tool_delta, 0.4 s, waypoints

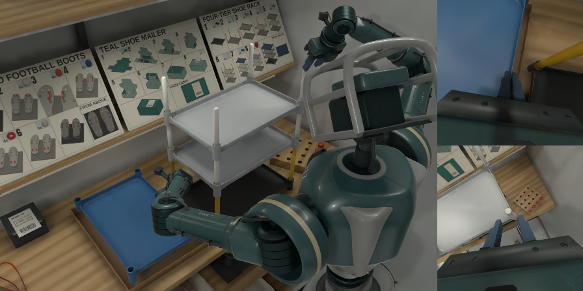R 295 569 1182, -22 86 45, 90 0 43, 34. L -199 1043 1056, -35 84 41, 77 1 63, 3. Base. Camera 1127, 0 60 80, 100 1 0

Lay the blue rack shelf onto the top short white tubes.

R510512468518509477558 L449487410501500501497 B500500500
